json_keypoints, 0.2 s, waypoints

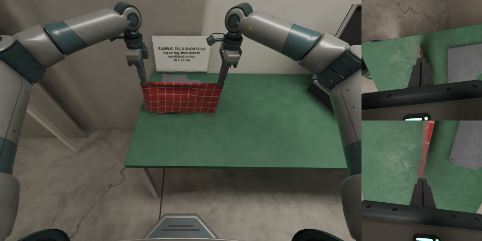R 700 -189 211, 5 0 -100, 100 -2 5, 2. L 708 175 212, 5 0 -100, 100 -2 5, 2. Base. Head 0 49. Camera 135 0 589, 66 0 -75, 0 -100 0
{"right": {"points": [693.8, -189.9, 330.5, 688.9, -189.1, 210.1, 710.8, -189.5, 211.2]}, "left": {"points": [702.0, 175.5, 331.5, 718.7, 174.8, 212.2, 696.8, 175.3, 211.1]}, "base": [0.0, 0.0, 0.000], "head": [0.000, 0.849]}

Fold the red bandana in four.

{"right": {"points": [724.8, -191.5, 333.1, 724.0, -191.1, 212.7, 743.9, -191.5, 214.2]}, "left": {"points": [733.2, 175.2, 333.1, 751.9, 174.8, 214.2, 731.9, 175.3, 212.7]}, "base": [0.0, 0.1, 0.000]}
